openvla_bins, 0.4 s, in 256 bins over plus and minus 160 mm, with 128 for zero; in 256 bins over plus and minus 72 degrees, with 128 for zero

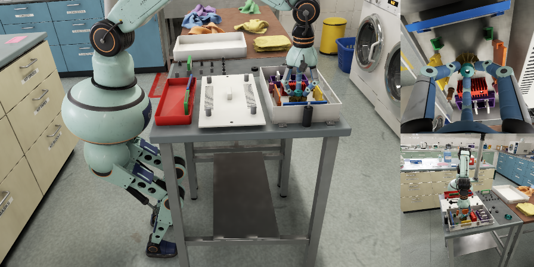R 318 -139 1037, 8 84 54, -73 -32 60, 31, tips 0 -23 146, 21 12 146, -20 10 146. Base. Camera 513, -7 -84 -54

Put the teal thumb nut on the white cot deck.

128 128 128 135 204 177 64 128 128 128 127 128 128 128 128 128 128 128 128
